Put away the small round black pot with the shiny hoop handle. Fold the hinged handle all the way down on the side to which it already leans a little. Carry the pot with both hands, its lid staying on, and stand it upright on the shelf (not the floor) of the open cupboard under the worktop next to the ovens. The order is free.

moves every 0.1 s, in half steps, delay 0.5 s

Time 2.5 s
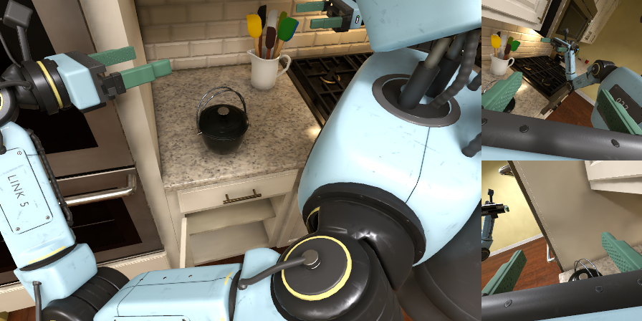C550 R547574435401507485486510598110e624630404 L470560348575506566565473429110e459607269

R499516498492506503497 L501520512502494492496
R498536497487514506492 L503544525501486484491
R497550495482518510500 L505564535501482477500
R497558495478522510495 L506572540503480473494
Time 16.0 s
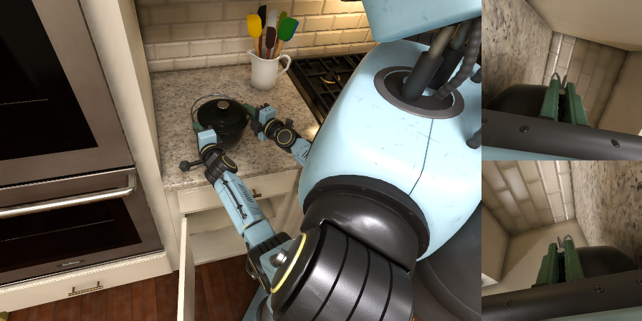C550 R514658444438510578506600492010e593641341 L475660415458512590493401510010e529638300

hold
R500494478501496502500 L505492475503496501500
R499492457501492502500 L508494448503492501500
R503492437501490502500 L514494425503488501500
R503492430501488502500 L514494415503488501500e557516441
R500494427501486502500 L513496410503486501500
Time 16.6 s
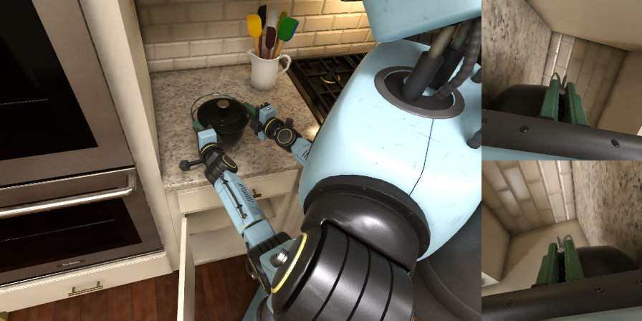C550 R514658444438509578505600492010e593641341 L475659415458511590494401510010e529638300

R499494425501486502500 L514498408503486501500
R500494422501486502500 L514498405503486501500
R501494421501486502500 L516498404501486502500
R500494422501486502500e556484507 L516498404501486502500
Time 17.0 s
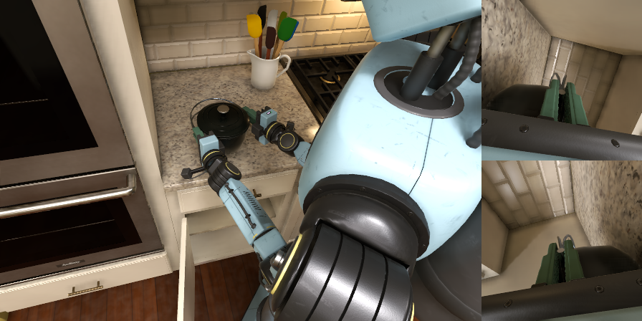C550 R514657434433509574506600493010e601639337 L477659403453511587493401509010e541641290

R501494502500500500500 L501494502500500500500
hold
R502494496
hold
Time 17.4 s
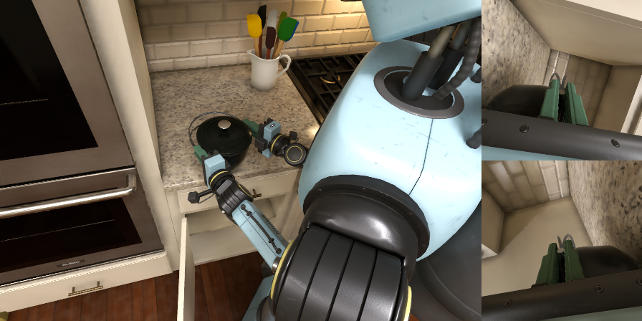C550 R514658418426510567507600493010e612635334 L480659384444511582492401508010e553642278

hold
R500492500502502503500
hold
hold
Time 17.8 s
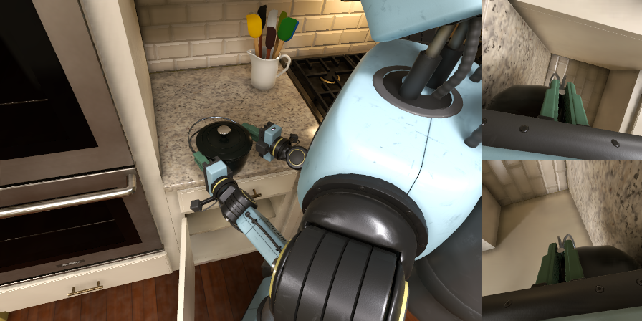C550 R514658417425511566508599493010e612635334 L480660382444512582491401509010e554641278

hold
hold
hold
hold
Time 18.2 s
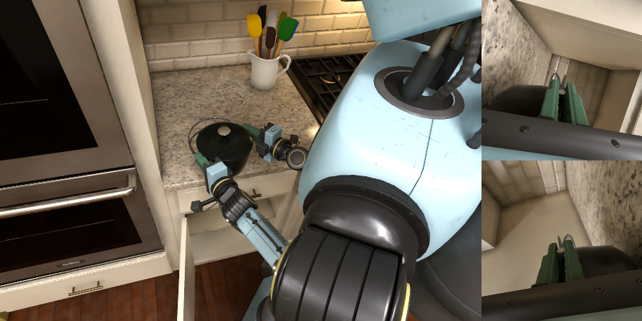C550 R514659417426511566508599493010e612635334 L480660382444513582491401509010e554641278

hold
Le488504494
hold
hold
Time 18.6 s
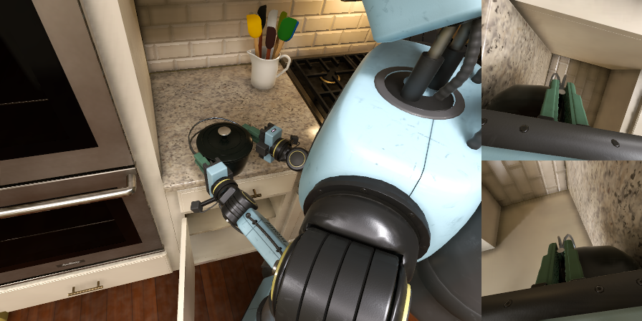C550 R514658417426510566508599493010e612635334 L480660382444512582491401509010e554641278

Le488506494
hold
hold
Le488504494
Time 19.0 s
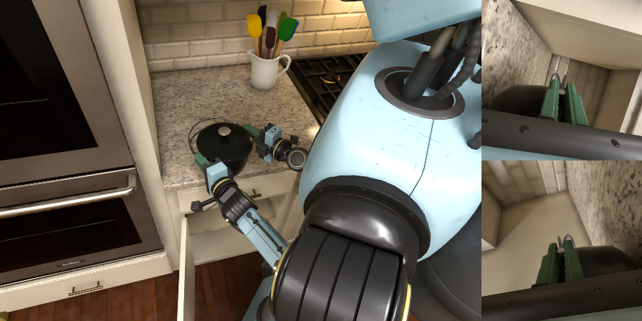C550 R514658417426510566508599493010e612635334 L480660382444513582491401509010e553642277

hold
Le485504493
hold
Le482506491
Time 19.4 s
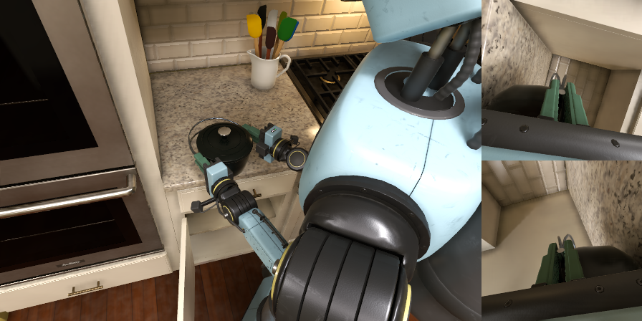C550 R514658417426510566508599493010e612635334 L480660382444513582491401509010e551642276

Le476508487
Le470508484
Le471506486
hold
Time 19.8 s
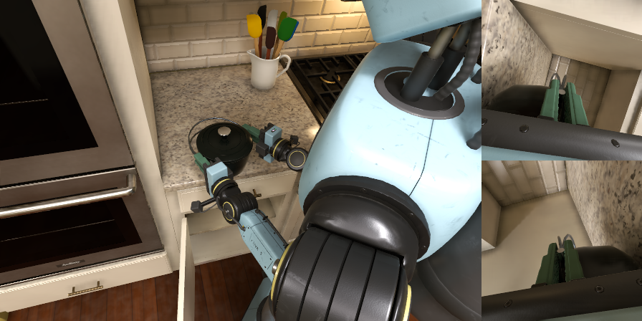C550 R514658417426510566508599493010e612635334 L480660382443513581491401509010e549643275

Le494502499
hold
hold
hold
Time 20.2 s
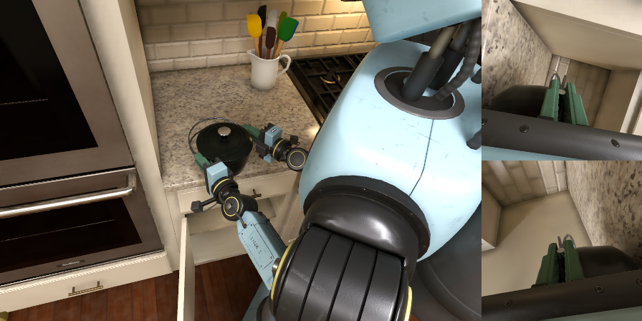C550 R514658417426510566508599493010e612635334 L480660382443513581491401509010e543645272

Le489502495
L503488501e472504488
Le459506482
Le451506483
Le465504488
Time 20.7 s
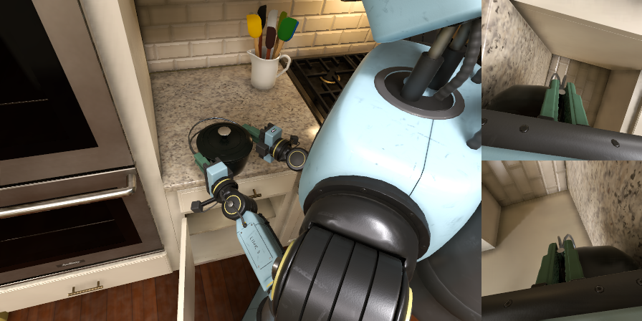C550 R514658417426510566508599493010e612635334 L480660382443513581491401509010e543645271

hold
hold
R496488488502492503500 L506488481503496505500
R493486476502484506500 L509488460506490505500
